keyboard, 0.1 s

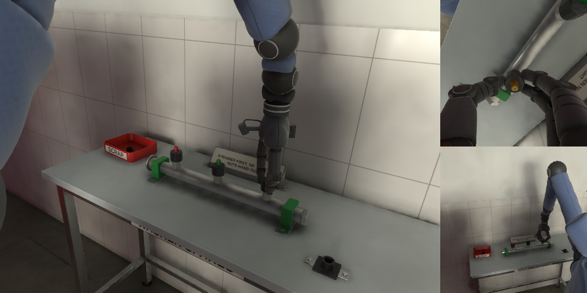R 137 390 694, 0 100 0, -1 0 100, 26, tips 0 -25 177, 15 22 177, -15 23 178. Base. Camera 1293, 1 40 92, 100 -4 0

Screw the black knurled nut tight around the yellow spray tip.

> r1 q3 z3 thumb 0 -1 0 index 0 1 0 middle 0 1 -1
